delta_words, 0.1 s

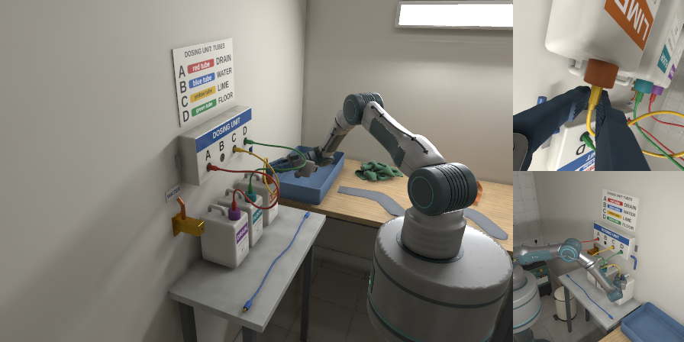R 42 666 1412, -96 16 -24, 24 -2 -97, 14. Base. Camera 1712, -1 43 90, 100 1 0

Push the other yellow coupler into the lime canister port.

R left 1 up 1 tipaway 0 open 13 B500500500
